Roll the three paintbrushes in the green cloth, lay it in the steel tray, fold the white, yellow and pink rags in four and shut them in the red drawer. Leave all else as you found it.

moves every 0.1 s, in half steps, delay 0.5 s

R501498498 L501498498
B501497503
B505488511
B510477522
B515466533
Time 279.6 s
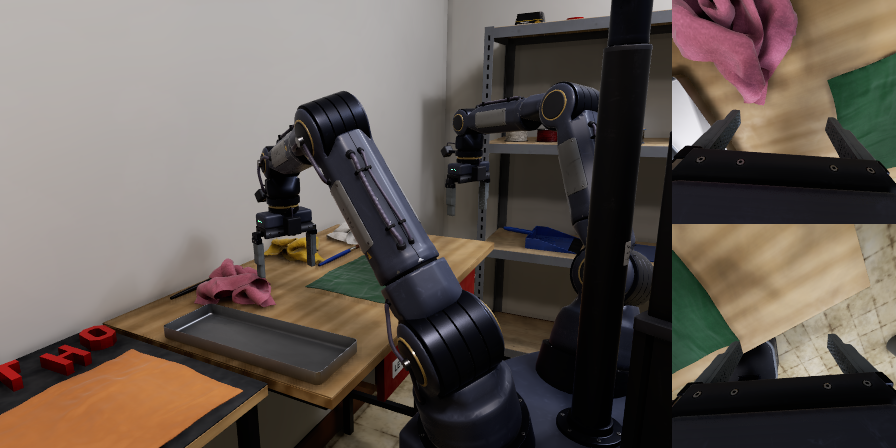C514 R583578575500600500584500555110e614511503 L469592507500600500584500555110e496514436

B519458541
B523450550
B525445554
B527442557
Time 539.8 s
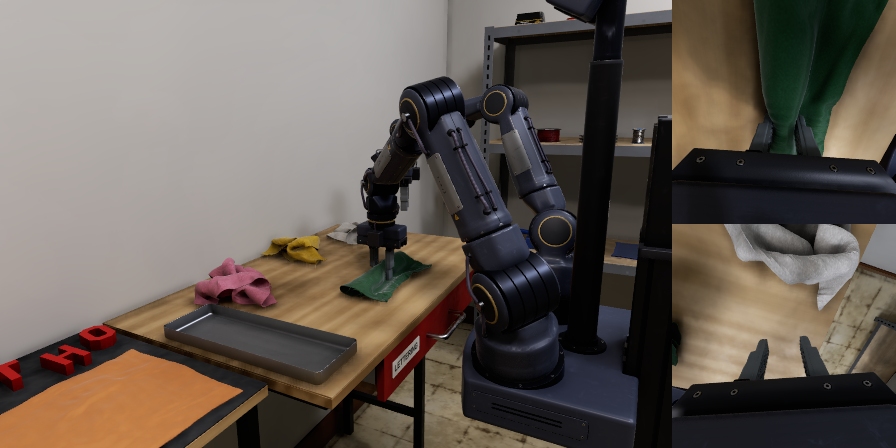C514 R549585622500600499520500598040e603509568 L523608537500600500585500448021e539508473

L503502498500500500494
hold
hold
L500502497
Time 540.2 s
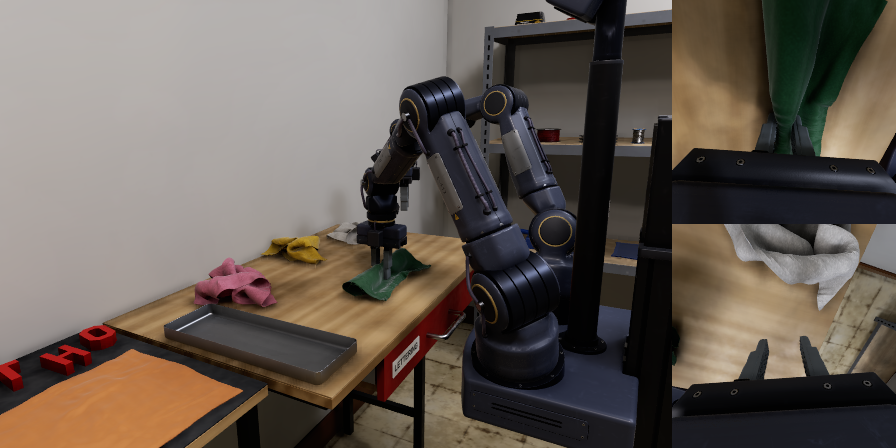C514 R549585622500600499520500598040e603509568 L523608537500600500585500448017e540508473

hold
hold
hold
L500484497
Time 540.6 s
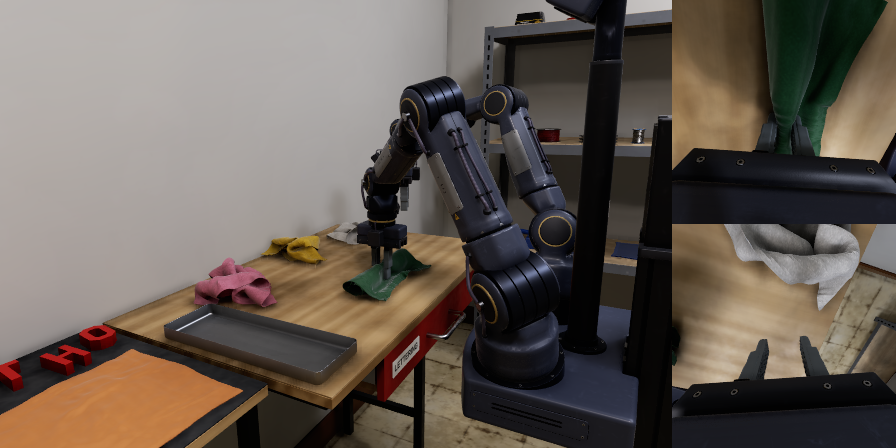C514 R549585622500600499520500598040e603509568 L523608537499600500585501448017e540508473

L500468497
L500460497
L500462497
L498464497
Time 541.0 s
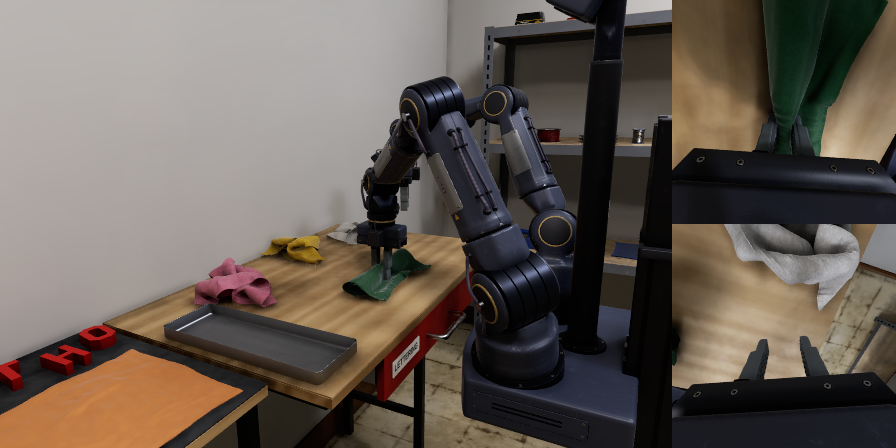C514 R549585622500600499520500598040e603509568 L523608537499600500585500448017e540508473

L495466496500498500500
L490466490500488500500
L487466482500480500500
L480466473500476500500
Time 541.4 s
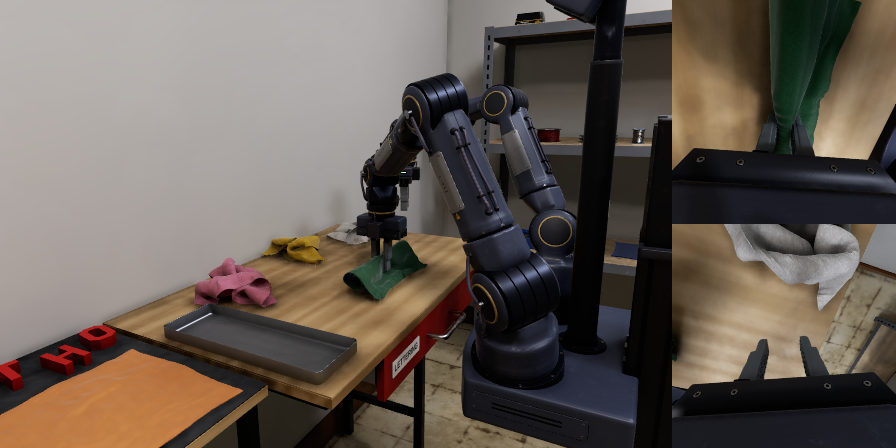C514 R549585622500600499520500598040e603509568 L523601537500600500585500448016e541507469

L471466464500474500500
L465470456500474500500
L463472453500474500500
L465478452500474500500
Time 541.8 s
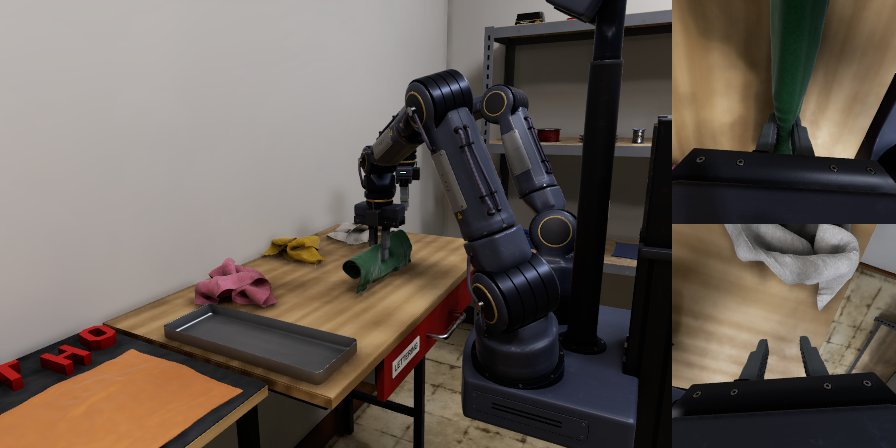C514 R549585622500600499520500598040e603509568 L521595536500600500588500453016e541506467

L465484452500474500500
L468490456500474500500
L471494457500472500500
L472496458500472500500
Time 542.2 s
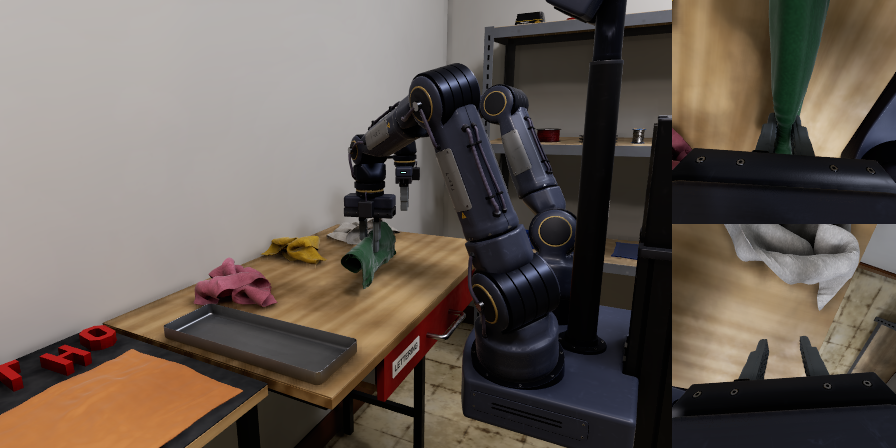C514 R549585622500600499520501598040e603509568 L515588528500600500596500471016e542504460

L472496458500472500500
L472496458500472500500
L471498457498470501504
L471498457498470501500
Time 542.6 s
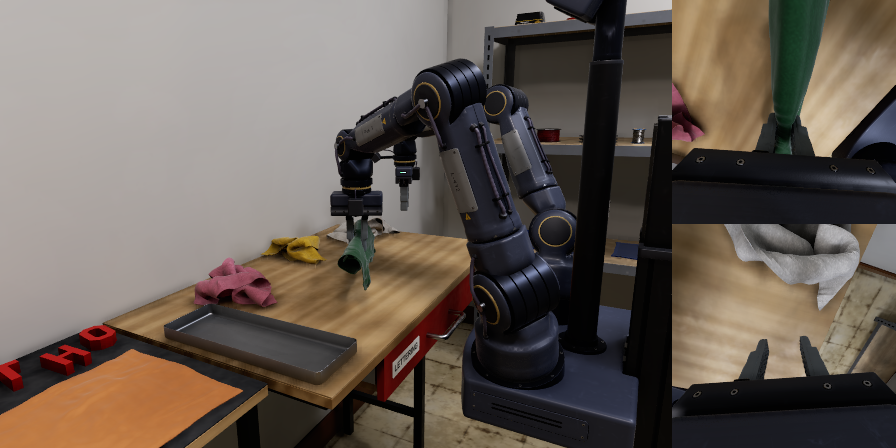C514 R549585622500600499520500598040e603509568 L507585518500600500600500491016e542503453

L471496457500470500500
L470496455500472500500
L470498455500472500500
L468498456500472500500
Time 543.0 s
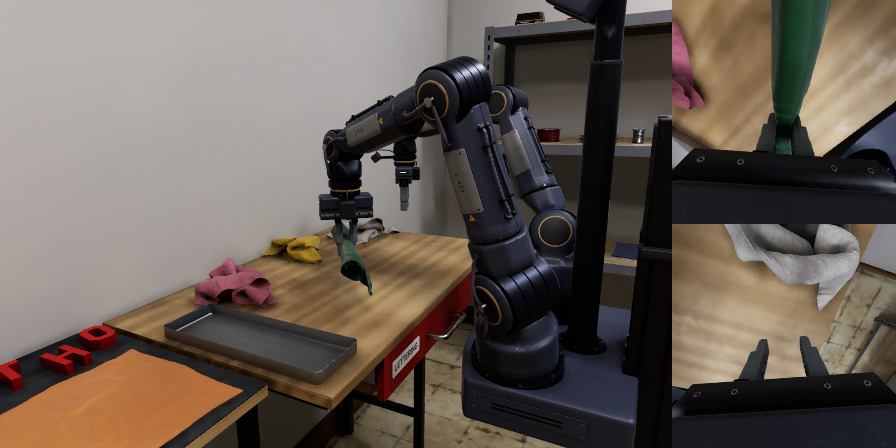C514 R549585622500600499520500598040e603509568 L501585510500600500599500512016e543502448

L467498455500470500500
L469498454501470502500
L469498454501472502500e504498495
L469498454500476500500
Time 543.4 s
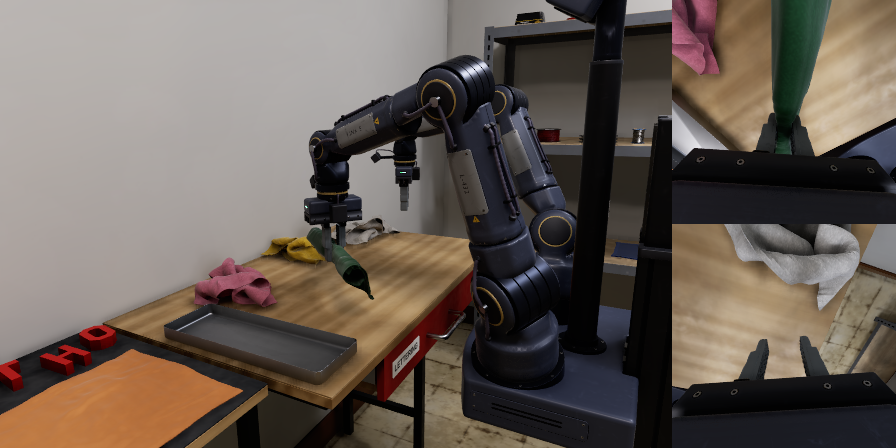C514 R549585622500600499520500598040e603509568 L494584500500600500594500533016e543502444

L466498453500478500500
L463500450498478501500
L465502449498478501500
L464504447500478500500
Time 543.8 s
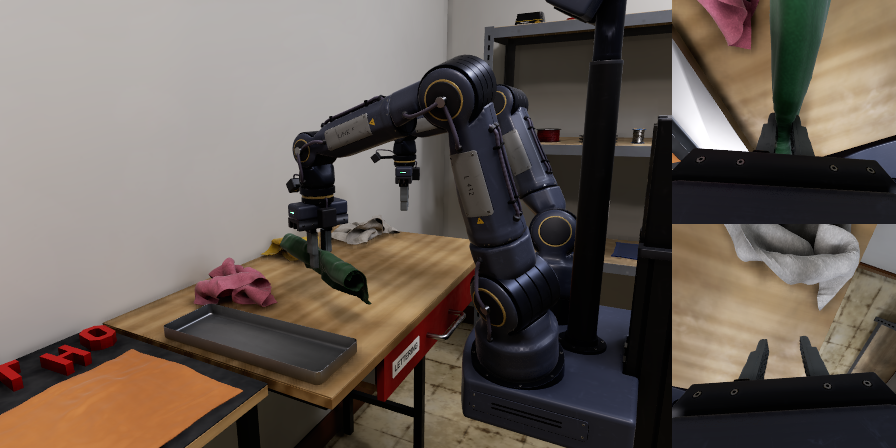C514 R549585622500600499520500598040e603509568 L487584490500600500584500554016e543502441

L462502448500478500500
L461504447500478500500
L461504447501478502500
L460504445501478502500
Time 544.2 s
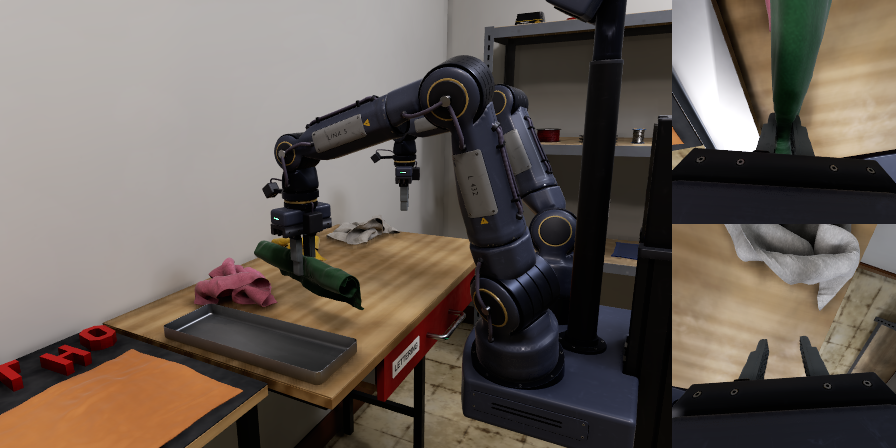C514 R549585622500600499520500598040e603509568 L479585480500600500574500567016e542502440

L463504450500480500500
L478504466500486500500
L493500488
hold
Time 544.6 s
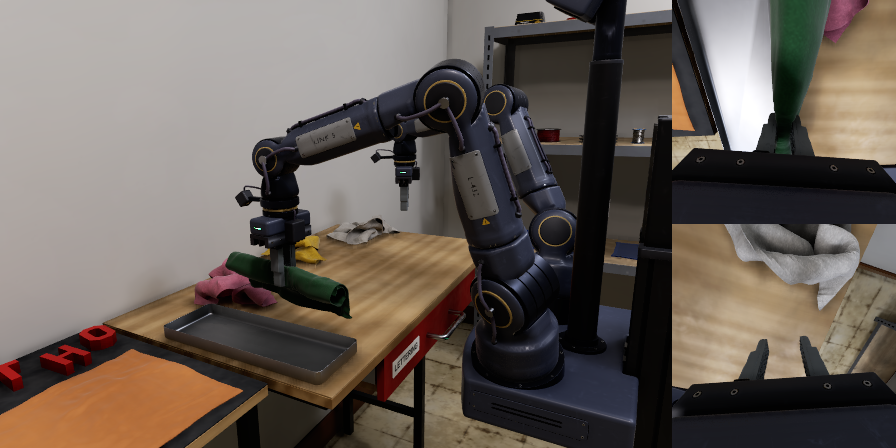C514 R548585622500600499520500598040e603509568 L470586469500600500562500579016e540503440

hold
hold
hold
hold
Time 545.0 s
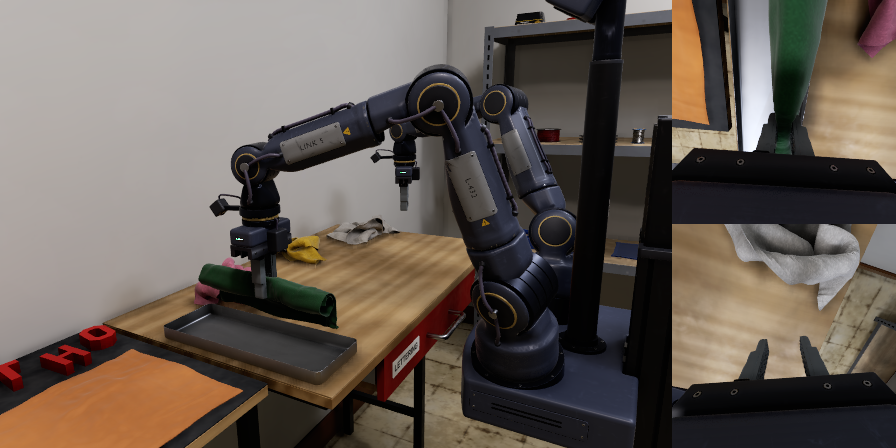C514 R548585622500600500520500598040e603509568 L464587460500600500551500586016e536504440

hold
hold
hold
hold
